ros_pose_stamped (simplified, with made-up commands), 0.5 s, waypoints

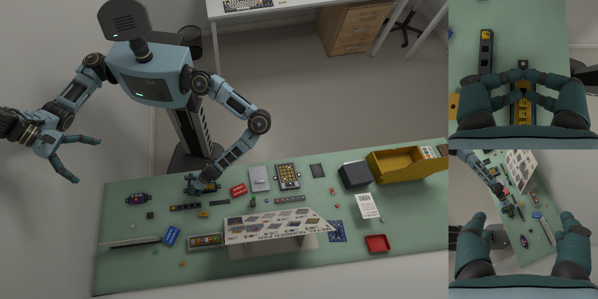R 510 -14 1399, 1 64 -76, 100 -7 -4, 112, tips 19 -66 131, 19 66 131, -19 66 131, -19 -66 131. L 380 189 870, 21 -58 -79, -94 -34 0, 0, tips 19 6 108, 19 -7 109, -19 -9 108, -19 10 107. Base. Camera 703 518 2055, -43 -16 -89, -23 97 -6
right_pose: {position: {x: 0.5097, y: -0.0144, z: 1.3987}, orientation: {x: -0.690, y: -0.637, z: -0.237, w: 0.248}}
right_gripper: {position: 0.1117}
right_thumb: {thumb_x: 0.0186, thumb_y: -0.0658, thumb_z: 0.1312}
right_index: {index_x: 0.0186, index_y: 0.0657, index_z: 0.1312}
right_middle: {middle_x: -0.0186, middle_y: 0.0657, middle_z: 0.1312}
right_ring: {ring_x: -0.0186, ring_y: -0.0657, ring_z: 0.1312}
left_pose: {position: {x: 0.3802, y: 0.1892, z: 0.8702}, orientation: {x: 0.773, y: -0.545, z: 0.265, w: 0.186}}
left_gripper: {position: 0.0000}
left_thumb: {thumb_x: 0.0186, thumb_y: 0.0061, thumb_z: 0.1084}
left_index: {index_x: 0.0186, index_y: -0.0071, index_z: 0.1087}
left_middle: {middle_x: -0.0186, middle_y: -0.0091, middle_z: 0.1077}
left_ring: {ring_x: -0.0186, ring_y: 0.0103, ring_z: 0.1074}
base: {forward: 0.0000, left: 0.0000, turn_left: 0.000}

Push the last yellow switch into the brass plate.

right_pose: {position: {x: 0.5103, y: -0.0146, z: 1.3985}, orientation: {x: -0.690, y: -0.637, z: -0.238, w: 0.248}}
left_pose: {position: {x: 0.4884, y: 0.1108, z: 0.8747}, orientation: {x: 0.793, y: -0.552, z: 0.213, w: 0.147}}
left_gripper: {position: 0.0208}
left_thumb: {thumb_x: 0.0186, thumb_y: 0.0180, thumb_z: 0.1090}
left_index: {index_x: 0.0186, index_y: -0.0185, index_z: 0.1094}
left_middle: {middle_x: -0.0186, middle_y: -0.0178, middle_z: 0.1094}
left_ring: {ring_x: -0.0186, ring_y: 0.0174, ring_z: 0.1094}
